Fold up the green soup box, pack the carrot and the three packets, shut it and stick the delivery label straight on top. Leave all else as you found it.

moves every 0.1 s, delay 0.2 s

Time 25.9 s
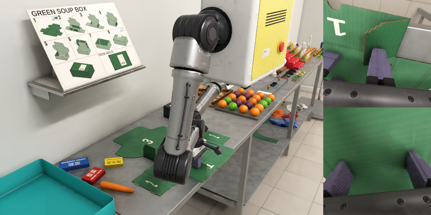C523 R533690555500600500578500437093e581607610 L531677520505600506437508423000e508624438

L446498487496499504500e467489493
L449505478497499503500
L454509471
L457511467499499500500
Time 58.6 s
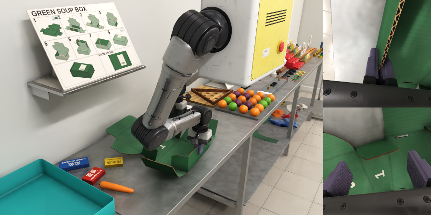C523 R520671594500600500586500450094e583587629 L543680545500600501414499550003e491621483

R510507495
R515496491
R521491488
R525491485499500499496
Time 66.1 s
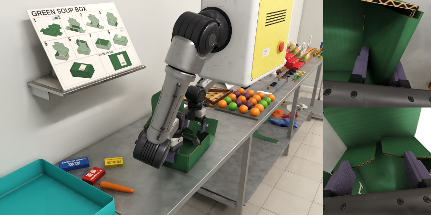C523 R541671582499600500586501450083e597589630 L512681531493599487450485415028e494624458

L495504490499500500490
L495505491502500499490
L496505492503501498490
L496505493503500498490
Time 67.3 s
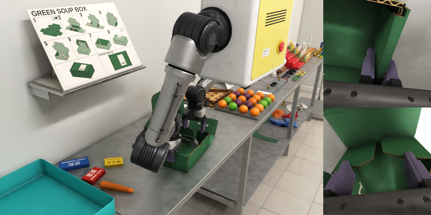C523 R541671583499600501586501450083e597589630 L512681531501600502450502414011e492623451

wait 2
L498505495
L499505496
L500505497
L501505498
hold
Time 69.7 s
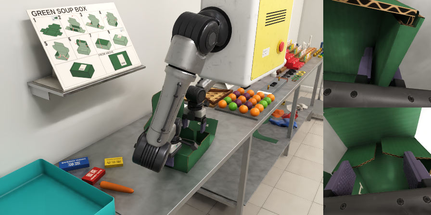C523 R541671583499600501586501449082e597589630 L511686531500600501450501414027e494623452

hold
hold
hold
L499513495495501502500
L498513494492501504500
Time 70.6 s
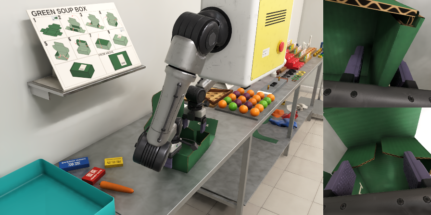C523 R541671583499600501586501449082e597589630 L511686529494599491450489414044e495624455

L499511494493500504500e499501510
Le501501506
L500510497498500501500
hold
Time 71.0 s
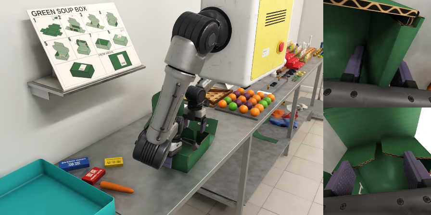C523 R541671583499600501586501449082e597589630 L510686528490598483450481415044e494624458

R504507499499501499500
R509490503499504499500 L501510498500500500500
R516472509499510499497 L501510499501500499500
R519468518499520500496 L501510499502500499500
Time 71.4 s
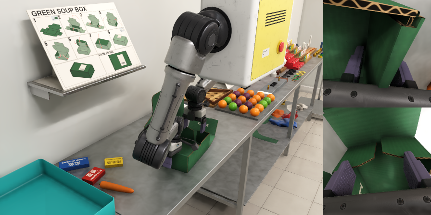C523 R542670583500600501585501448085e599588631 L510686528491598484450482415044e494624458

R520478523500529500493 L501509499502500498500
R520488525500533499500 L501510499502500498500
R519491525500534500491 L501510499502500498500
R518494527500534500500 L501510499503500498500
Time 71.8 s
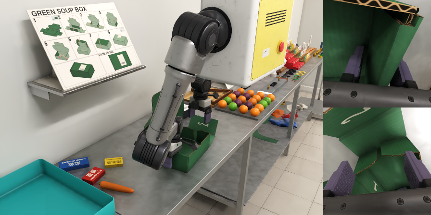C523 R550659592500600500560500420081e612581634 L510686529493599489450487415044e494624456

R518497527500534500494e526486502 L501510499503500498500
R516500528500534500500 L501510499502500498500
R516502529500533500500 L501510499502500498500
R516504530500533500500 L502509499503500498500
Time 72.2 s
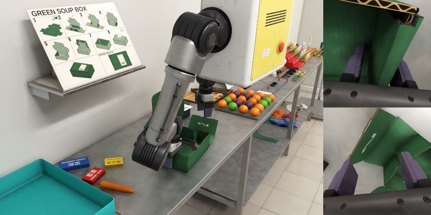C523 R557657603500600500514500401075e624576635 L511686530496600494449493414044e493624455

R515506531500534500500 L502509499503500498500
R515507531500534500500 L502509499503500498500
R514507529500531500500 L502509499502500498500
R509504519500519500500
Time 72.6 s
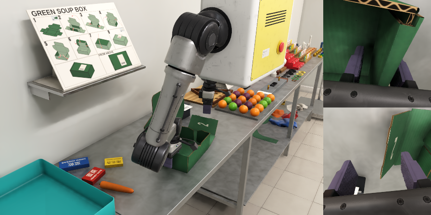C523 R563660617500600500465500406075e632572634 L511686530499600499449498414044e493624453

R504502506500507500500
L501509498500500500500
hold
R500504500
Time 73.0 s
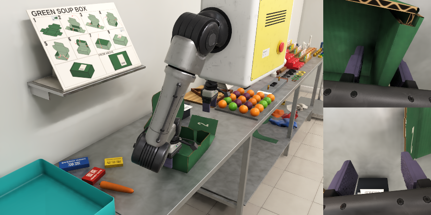C523 R565661621500600500449500414075e634571633 L511686531500600500449500414044e493624452

R500522501
R499539500
R496528493e486516497
R492506486
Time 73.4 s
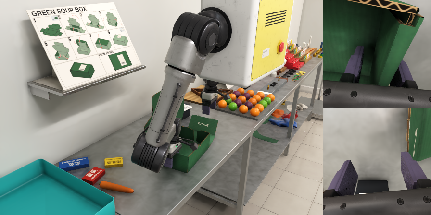C523 R564669622500600500449500414075e631576632 L511686531500600501449500414044e493624452

R488491481
R486488475
R485487473
R485488473
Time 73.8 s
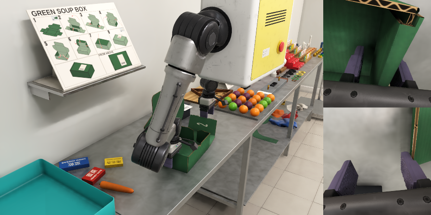C523 R560668614500600500449500414075e627579632 L511686531500600501449500414044e493623452

R485488473
R485488474
R484491472
R484495472
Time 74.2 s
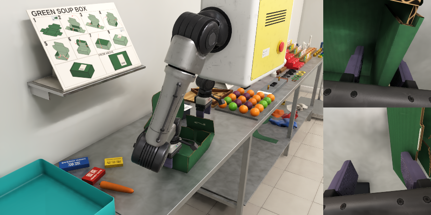C523 R553663603500600500449500414074e622582631 L511686531500600500449500414044e493623452

R483500471e478516495
R483503471
R483506472
R484509472
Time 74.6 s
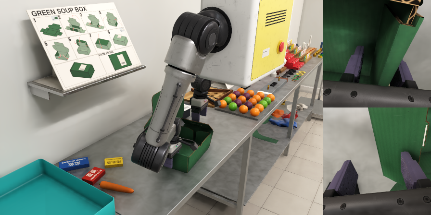C523 R545662589500600500449500414074e614589629 L511686531500600500449500414044e493624452

R485513474
R487516476500500500496
R492517485
R497516492500500500489
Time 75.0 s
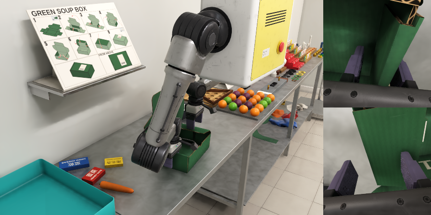C523 R540667580500600500449500414075e605597623 L511686531500600500449500414044e493624452

R500516497
R501516498501500499493
R501516500502500498500e494504496
R502516501503500498492e493504496
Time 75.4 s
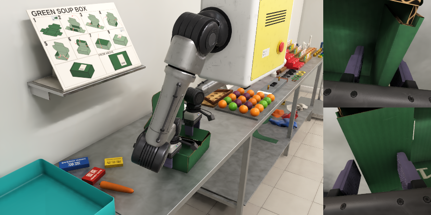C523 R538673577500600500449500414057e603601620 L511686531500600500449500414044e493624452

R503515504505500497500
R504515505507500496487
R506514508508500495500
R506512507508500495490
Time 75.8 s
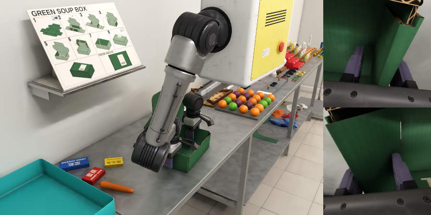C523 R539679579504600507449509414042e600603618 L511686531500600500449500414044e493623452

R505508506505500497490
R505505505502500498490
R505504504501500499490
R505503505502501499490
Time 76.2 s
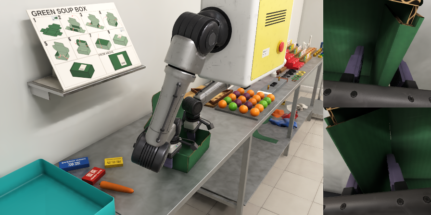C523 R541682581508599514451516414029e599604617 L511686531500600500449500414044e493623452

R505502505502501499490
R505501505501501499490
R504501504499500501490
R504501503497500502490 L501509498
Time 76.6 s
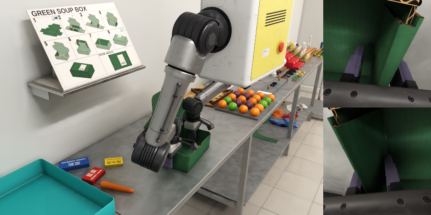C523 R541682582508599513450515415023e600603618 L511686531500600500449500414044e493624452

R503501503495501503490
R503501502495501503490
R503501502495501503491
R502501502496501503492
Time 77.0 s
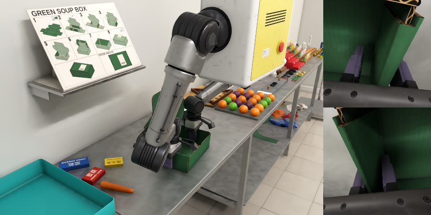C523 R541683582503600504450505414015e603602619 L511686531500600500449500414044e493623452

R502501502498500501493
R502500502500500500494
R502500502501501500495
R502500502501501500495
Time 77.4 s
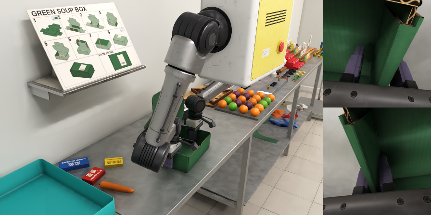C523 R541683582500600499450499413010e605601620 L511686531500600500449500414044e493623453

R502500502501501500495
R501500501501500500507
R501504501
R501509500
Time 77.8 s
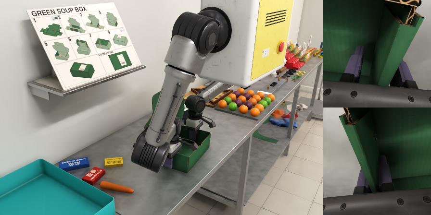C523 R541683582500600500450500413009e605602619 L511686531500600500449500414044e493623452

R501513500500501500507
R501514499
R501515499
R501517499500500500534
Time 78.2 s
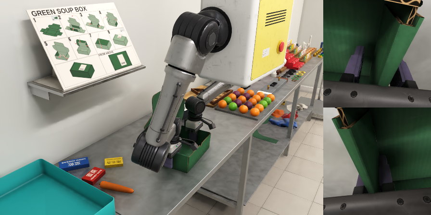C523 R541685582500600500450500414010e605603618 L511686531500600501449500414044e493623452

R502516499
hold
hold
hold
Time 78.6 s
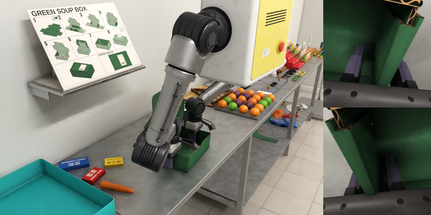C523 R541686582500600500450500414036e605603618 L511686531500600501449501414044e493623452

hold
hold
R503514501503500498500e493504497
R504514503506500495500
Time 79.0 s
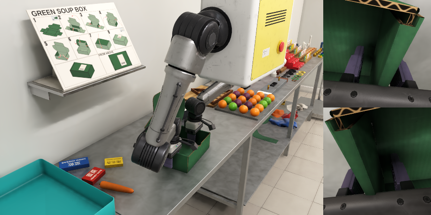C523 R541686582499600500450500414043e605603618 L511686531500600501449501414044e493623452

R505514504508500494500
R505513504509500494500
R505513504509500494500
R505512504508500494500
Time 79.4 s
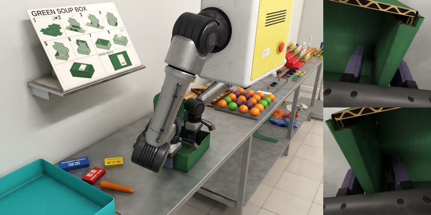C523 R542686584505599510450511414043e602604618 L511686531500600501449501414044e493624452

R504512502505500495500
hold
hold
R501500498498500501500 L499492497
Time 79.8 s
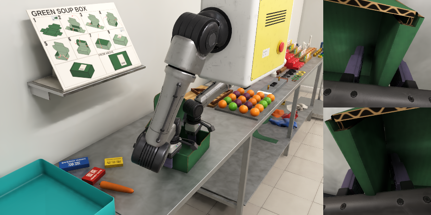C523 R543686585510598517451519415043e600604617 L511686531500600501449501414044e493624452

R500488496494501504500 L499475496
R499474495492501505500 L499456497
R497464497492500504500 L496448496500500500508e487492494
R496459498493498505500 L486457482e481487482
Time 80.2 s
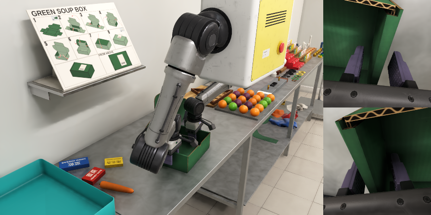C523 R543680583505599509449511414043e603602619 L511676529500600500449500414044e491623450

R497459498494496506497 L477472466500500500517
R499459501494490508500e514475519 L472484455
R500459506495485510500 L467489454500499500519
R500459511496481513500 L458493463500496501500
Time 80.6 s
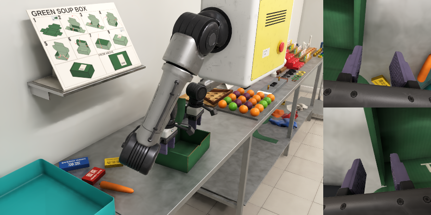C523 R542663583496600500456498410043e609593626 L503662517500600500449500414057e483616438

R500460510496479514496 L452497473500493502505
R499463510496478514500 L447502488500489503500
R497466510496477514500 L444506502500487503500
R496471510496477514500 L444508513500486503500e487496511
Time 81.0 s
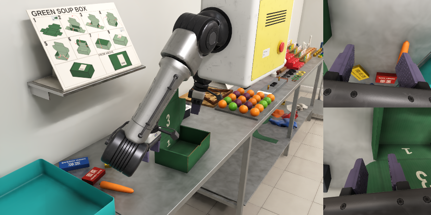C523 R541646587478597490485487402036e619580634 L484660505497600500458499409071e475605424

R494475509497478514497 L445509518501485504503e489501519
R492480507497479514500 L446510522501484505500e492505524
R490484506496478514500 L448511524500484504500e493507529
R489487506496478514500 L448510525500485504500
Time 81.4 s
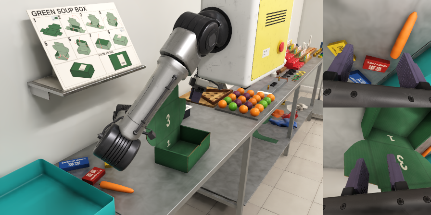C523 R539634590465590476521482404033e625569637 L460664512492600500479498402074e470605431

R487488505496478515500 L448510525500485505503
R487491504497478515500 L449511524501485505500
R487493504497478514497 L449511525501485504500
R486494504497478514500 L448510525500484504500
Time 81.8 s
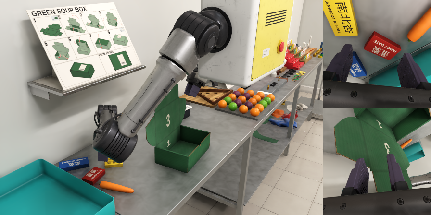C523 R534629592458580458554485417033e626565638 L438668522487599498501498400077e467608446

R486496504496477514496 L448510525500484505500
R486497503496477515500 L449511525501485505500
R486498502497479514500 L452510523501486505503
R491499501498487509500 L470505515500491503500
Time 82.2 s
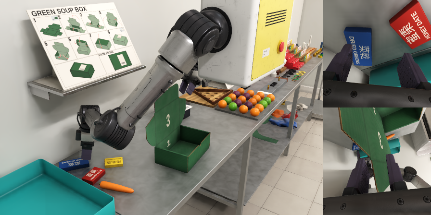C523 R527627594460567438582496443029e622567639 L413673533482598494527499404077e464607466

L489502506
hold
hold
hold
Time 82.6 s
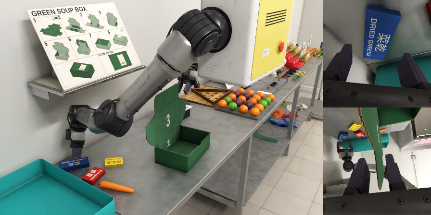C523 R526627594461564434586500449029e619569638 L408674535481598493532500405080e463605475

hold
hold
hold
hold
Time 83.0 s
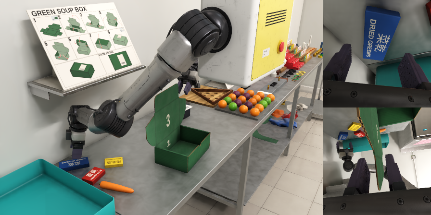C523 R526627594461564434586500449029e619569638 L408674535480598493532500405080e463605475

L500500501
hold
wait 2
R500500500 L497512499500500500497
L495524498
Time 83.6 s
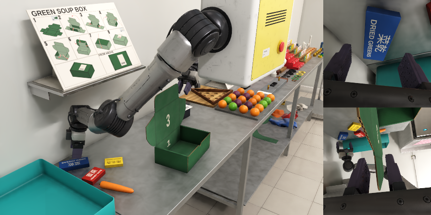C523 R526627594461564434586500449029e619569638 L408674536480598493532500405080e463605475

L495529498500499500500
L495528498
L495521499500500501497
L496514499
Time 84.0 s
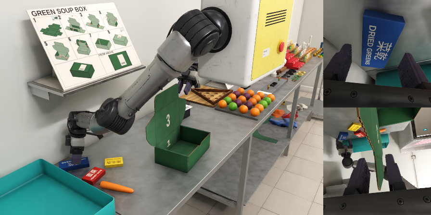C523 R526627594461564434586500449029e619569638 L406684535481598493533500406077e464605483

L498507500500500500497
hold
L500500500500500500496
hold
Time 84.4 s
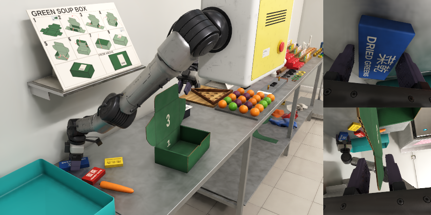C523 R526627594461564434586500449029e619569638 L405689535481598493533500405071e465603488

L500500499500500500497
hold
L501500500500500500497
hold
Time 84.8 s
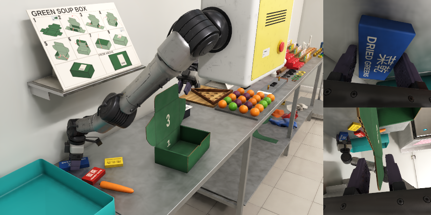C523 R526627594461564434586500449029e619569638 L405689534481598493533500405064e464604488

L500500500500500500497
hold
L500500501500500500497
hold
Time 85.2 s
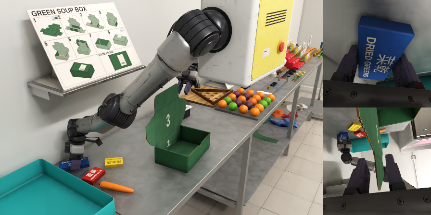C523 R526627594461564434586500449029e619569638 L405689534481598493533500405058e465604488

L500500500500500500497
hold
L500500500500500500497
L500500500500500500497
L500500500500500500497
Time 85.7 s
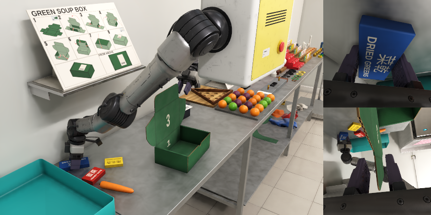C523 R526627594461564434586500449029e619569638 L405689534481598493533500405055e465604488

L500500500500500500497
hold
L500500500500500500497
L501498500
L506487496e497506474
L511475491e496508456
L518472485e498509450
Re498497502 L530479479e505510446
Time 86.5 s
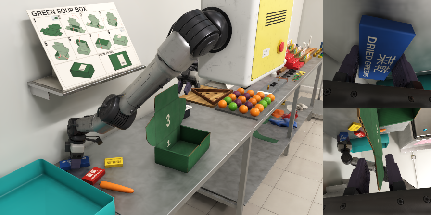C523 R526627594461564434586500449029e620569638 L407685534480598493533500405055e464606478

L542487472e511511443
L547491467e514509444
L546492467e515505448
L546491469e515502452
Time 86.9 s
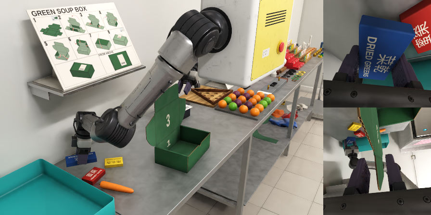C523 R526627594461564434586500449029e619568639 L423677522480598493532500405055e468610455

L547491471500501500500e515500456
L549491474500503500500e515499460
L551490478500504499500e515498466
L552489484500506499500e514498472
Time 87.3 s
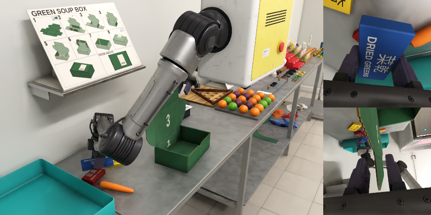C523 R526627594461564434586500449029e619568639 L443673511480598494531500405055e474610437

L553489489500508500500e513499478
L554488495500511500500
L554487500500512500500
L554487505499514500500
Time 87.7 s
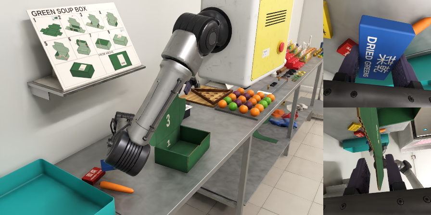C523 R526627594461564434586500449029e619568639 L463669506479598496522500402055e480610427

L554487510499515499500
L553487513500516499500
L552487516500516500500e512512516
L551488517500516500500e512514521
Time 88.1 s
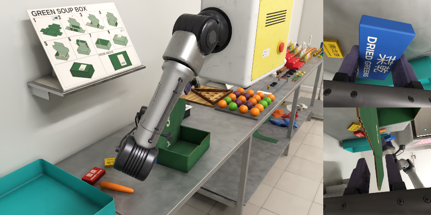C523 R526627594461564434586500449029e619568639 L486663509479598500501500400055e486614429

L550488521500516500500e515516526
L549491525500516499500e518518532
L546493531500515499500e518517538
L540497538500513500500e518516544
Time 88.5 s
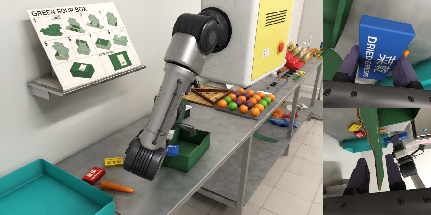C523 R526627594461564434586500449029e619568639 L510657518480598505474500403055e492620439

L535500543500512500500e518513548
L529504547500510500500e517510550
L522507550500508500500e516506550
L515510553500506499500e514502549
